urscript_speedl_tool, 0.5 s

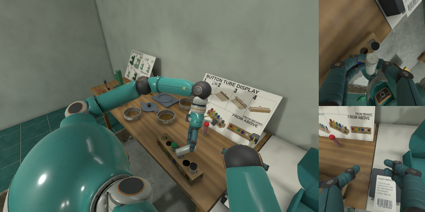R 260 455 306, 44 74 51, 76 -1 -65, 55, tips 0 -37 145, 12 36 147, -12 36 147. L 105 494 412, -18 91 -38, -15 -41 -90, 24, tips 0 20 146, 12 -21 147, -12 -21 147. Base. Camera 646, -4 57 82, 100 6 0

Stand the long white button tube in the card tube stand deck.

speedl(in_tool([0.000, 0.000, 0.000, 0.00, 0.00, 0.00]), a=5) # right
rq_move(143) # right
set_thumb([0.000, 0.000, 0.000]) # right
set_index([0.000, 0.000, 0.000]) # right
set_middle([0.000, 0.000, 0.000]) # right
speedl(in_tool([-0.015, 0.020, -0.024, 0.01, 0.47, 0.50]), a=5) # left
rq_move(236) # left
set_thumb([0.000, 0.000, 0.000]) # left
set_index([0.000, 0.000, 0.000]) # left
set_middle([0.000, 0.000, 0.000]) # left
set_base([0.000, 0.000, 0.000])
